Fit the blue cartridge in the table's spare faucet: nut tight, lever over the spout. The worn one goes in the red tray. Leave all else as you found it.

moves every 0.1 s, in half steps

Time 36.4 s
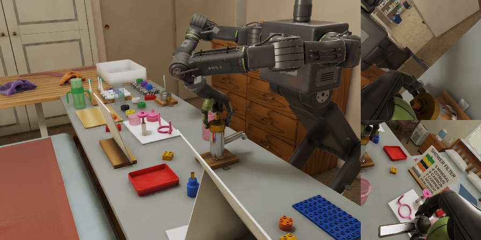C522 R503581582500600500433500426030t514524624i523569625m506569625r490543556l478542550e531550674 L525601494500600500404500472049t515486625i523422626m506422626r490460566l479461560e568543469

Lt503465491i499517497m500516495
Lm500516495r500500497
L503502500501476502500t503465490i499518496m499519494r500500497l501500497e508494491
L503500500500442503500i498518496
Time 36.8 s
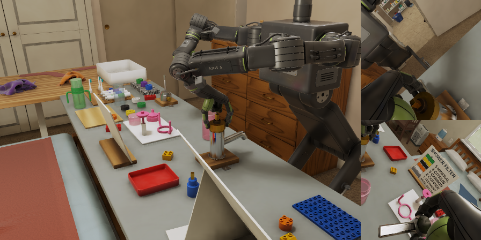C522 R503581582500600500433500426030t514524624i523569625m506569625r490543556l478542550e531550674 L525601494500600500406500466045t516484624i524423625m506423625r490460562l479461556e569543469

L504502499498412501500r500500497
L504502499500392500500r500500497l500500498e554500439
L504502499500384500500
L504502499500382500500e588488431
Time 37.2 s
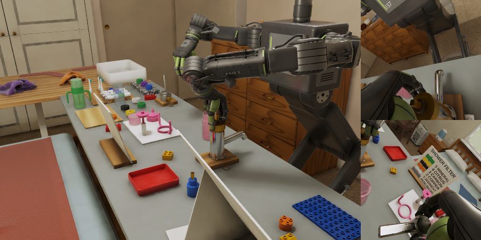C522 R503581582500600500433500426030t514524624i523569625m506569625r490543556l478542550e531550674 L525601494500600499456499410045t515484625i524424625m505424625r491460559l479461553e581543456

L504502499501382502500m500517495r499499498l500499498
L504502499500382503500e593468450
L504502499498392501500
L504502499500406500500
